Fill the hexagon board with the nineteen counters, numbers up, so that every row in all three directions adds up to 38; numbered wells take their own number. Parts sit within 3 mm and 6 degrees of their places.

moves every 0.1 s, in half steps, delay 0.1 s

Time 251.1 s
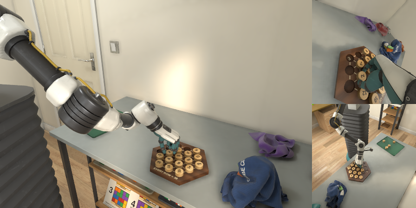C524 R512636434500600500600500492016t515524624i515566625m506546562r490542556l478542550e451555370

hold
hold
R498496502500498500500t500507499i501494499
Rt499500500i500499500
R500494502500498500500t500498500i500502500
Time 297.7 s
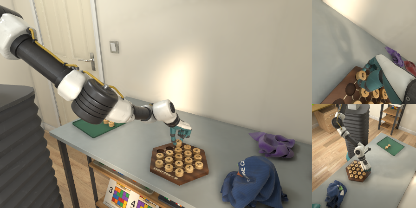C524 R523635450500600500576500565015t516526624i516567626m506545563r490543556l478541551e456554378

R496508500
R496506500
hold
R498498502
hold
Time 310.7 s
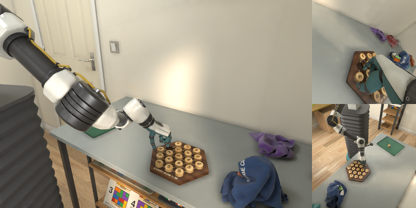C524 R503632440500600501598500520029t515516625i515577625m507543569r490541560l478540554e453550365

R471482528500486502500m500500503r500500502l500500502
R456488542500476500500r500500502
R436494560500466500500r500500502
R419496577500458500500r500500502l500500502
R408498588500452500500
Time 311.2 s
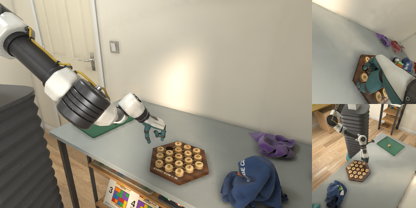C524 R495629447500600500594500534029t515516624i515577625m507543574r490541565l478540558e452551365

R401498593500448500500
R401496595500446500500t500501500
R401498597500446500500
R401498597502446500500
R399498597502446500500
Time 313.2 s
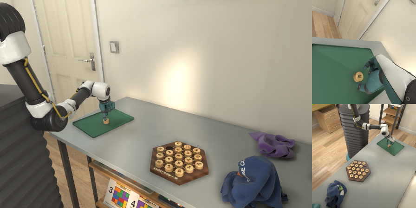C524 R425634514500600500491500600028t515517625i515577625m507543574r490541566l478540559e400586417

R498496500
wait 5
R498498498
hold
hold
hold
R498506500t500505500i500495500
R498518498
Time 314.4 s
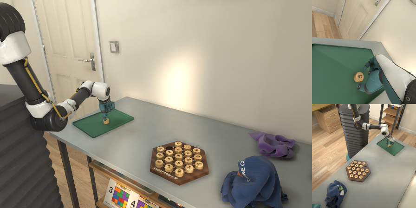C524 R424634514500600500490500600028t515517625i515577625m507543574r490541566l478540559e400586416

R498522498t500505500i500495500
R498518498t500505500i500495500
R498510500t500504500i500495500
Rt500504500i500495500
R498500500500502500500t500505500i500495500
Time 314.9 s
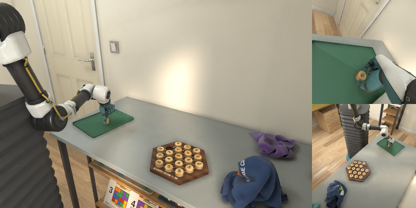C524 R425638514500600500490500600018t515524625i515570625m507543574r490541566l478540559e400586416

Rt500503499i500497499
R498498500500502500500t500508498i501493498m500500498r500500498l501500499
Rt501513497i502488497m500500497r500500497l501500497
Rt501513497m500500497
Rt501513497i501487497m500500497r500500497
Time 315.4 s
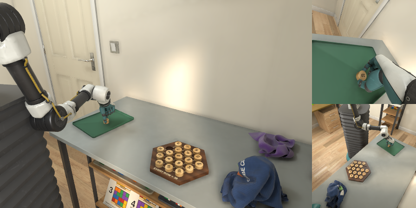C524 R425639514500600500492500600015t515525624i516568625m507543572r490541565l479540558e400586416

Rm500500497r500500497l501500498
R498492500m500500497l501501498
R498480500m500500497r500500497l500500498
R500468498500502500500m500500497l500500498
R505456494500504500500m500500497r500500497l500500498
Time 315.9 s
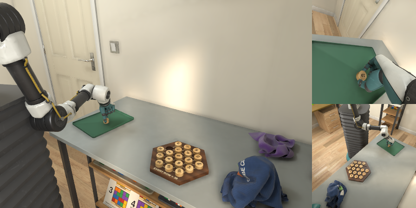C524 R424637514500600500492500600015t515526624i515567625m507544567r490540560l479540555e400586416

R515454485500510500500
R533458473500520500500m500501498r500501498l500501498
R552472457500530500500
R569482444500540500500
R583490431500548500500m500501499r499501499l500501499
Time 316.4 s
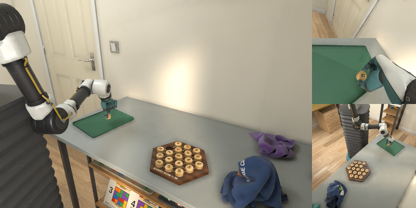C524 R432628508500600500507500600015t515526624i515567625m507544564r491541557l479541552e406586408

R593492424500552498500
R598496421500556498500
R597496423500556500500r500501499
R597498423500558500500
R595498424500556500500
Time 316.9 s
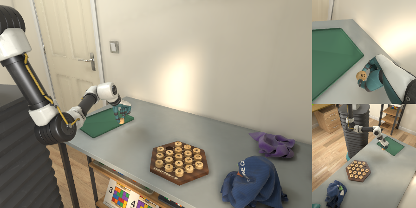C524 R453627491500600500546500589016t515526624i515567625m507545563r490542556l478542551e418584393

R597498423498556498500
R597498423498556500500
R597498423500556500500
R597498423500558500500
R597498423498558498500
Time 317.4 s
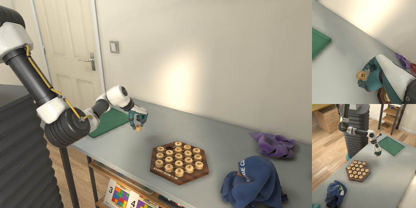C524 R477628473499600500581500559016t515526624i515567625m507545563r490542556l478542551e434574380

R597500423498558498500
R595502424498554500500
R587504432500550500500
R574504442500544500500
R559502453500536498500
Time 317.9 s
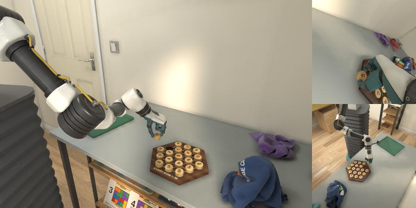C524 R502629453499600500599501513016t515526624i515567625m507545563r490542556l478542551e449561376

R543500464498526498500
R532500475498518498500
R520502484500514500500
R513502491500508500500
R507504495498506500500
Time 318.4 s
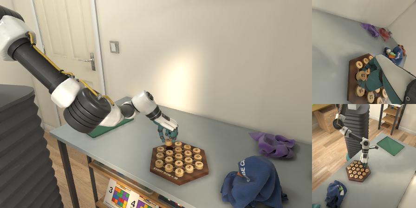C524 R511630446500600500600500495016t515526624i515567625m507545563r490542556l478542551e451559377

R502508498
R498512498
R498514500
R498510502
R498506502
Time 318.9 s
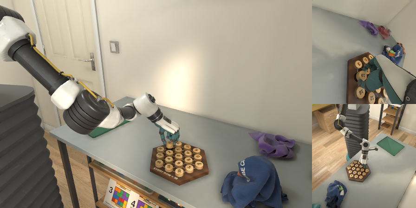C524 R513633445500600500600500492016t515526624i515567625m507545563r490542556l478542551e449561378

R498502500
hold
hold
hold
R498498502
R498500504
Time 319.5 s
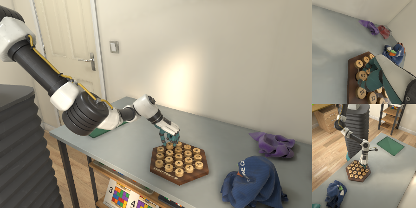C524 R513634445500600500600500492016t515526624i515567625m507545563r490542556l478542551e448562379

R498504504
R498506502
R498508502
R498508502
R498506500
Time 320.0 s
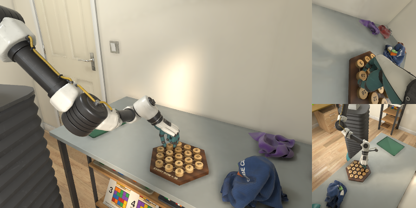C524 R513636445500600500600500492016t515526624i515567625m507545563r490542556l478542551e447564380

R498502500
hold
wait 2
Rt500513497
hold
R498496502
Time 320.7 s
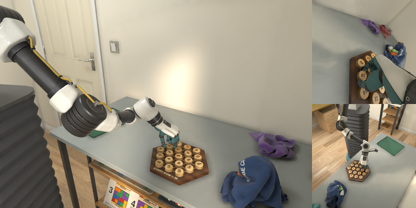C524 R513637445500600500600500492016t515526624i515567625m507545563r490542556l478542551e446565381

hold
hold
R498496502500498500500t500506499i501493499
Rt501500500i500499500
R500494502500498500500t500498500i500502500
R500492500t500496500i500504500
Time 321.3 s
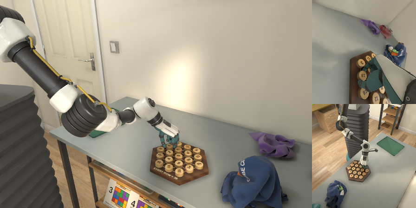C524 R512637445500600500600500493017t514525625i515568626m507545563r490542556l478542551e446565381

R498486500t500492500i500509500m500499503r500499502l500499501
R498478500m500498506r500497503l501497503
R498468502t501495500m500498507r500498506l500499504
R498460502i501501500m499499507r500499504l500499503
R494450503m499500505r500500503l500501504
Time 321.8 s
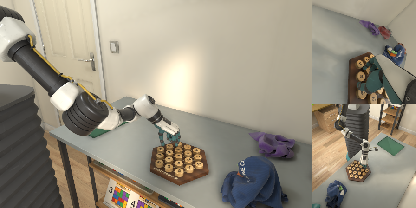C524 R513632445500600500600500493028t515517625i514577626m507543569r490540560l478540554e450560378

R489444509500500500500r500500502l501499504
R476442522m500501502r500500502l501499504
R461442535r500500502
R443448549r500500502
R432452562r500500502
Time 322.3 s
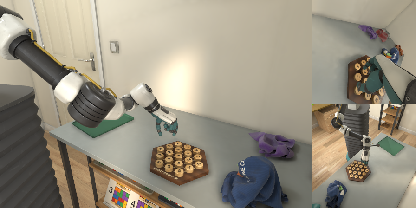C524 R507620450500600500600500493029t515516625i515577626m506544574r490540564l479539559e454555377

R430462566500502500500
R434470560
R447482549
R458490538
R472496526
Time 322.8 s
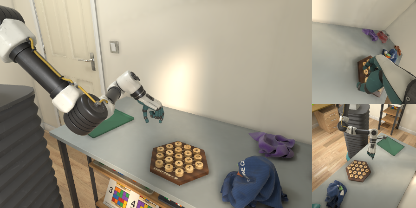C524 R494613463500600500600500492029t515516625i515577626m506544574r490540566l479539559e445567386

R480496516
R489496509
hold
R496498502
hold
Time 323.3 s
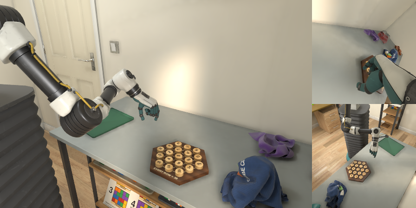C524 R489613466500600500600500493029t515516625i515577626m506544574r490540566l479539559e440572391

hold
hold
hold
hold
hold
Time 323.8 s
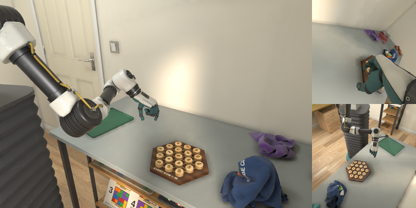C524 R489613467500600500600500493029t515516625i515577626m506544574r490540566l479539559e439572391

hold
hold
hold
hold
hold
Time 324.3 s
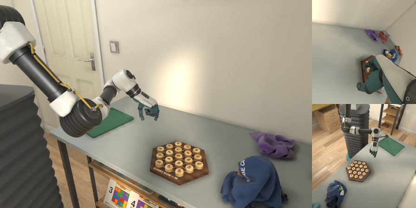C524 R489613467500600500600500493029t515516625i515577626m506544574r490540566l479539559e439572391

done
